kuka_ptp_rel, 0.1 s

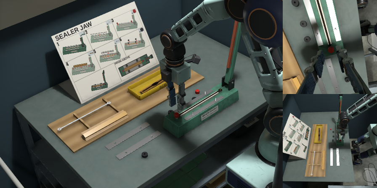R joints -27 17 -20 118 7 45 93, 433 65 123, 1 -2 -100, -100 -1 -1, 32. Torso joints 372. Base. Camera -523 875 1151, 65 -45 -61, -61 -79 -8

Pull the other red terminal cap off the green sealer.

PTP_REL {A1 0.06, A2 -0.04, A3 0.07, A4 0.09, A5 0.13, A6 -0.03, A7 -0.09}
